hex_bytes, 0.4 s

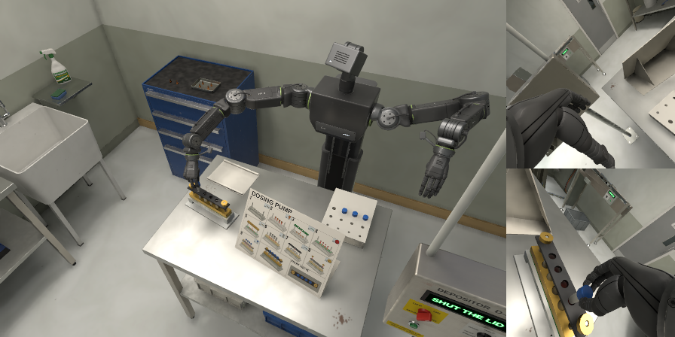R -321 1125 1001, 2 100 0, -13 1 -99, 16, tips 12 25 104, 20 54 106, 5 53 105, -8 35 47, -18 35 43. L 556 894 753, 0 100 0, 50 0 87, 81, tips 13 10 103, 18 -89 104, 3 -90 105, -11 -90 102, -24 -88 86. Base. Camera 2197, -4 72 69, 100 5 0

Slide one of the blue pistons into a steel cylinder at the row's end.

80A800886800800800FB3800800800800800800800800800800800800800800800800800800800800800000800800800800800800800800800800800800800800800800800800
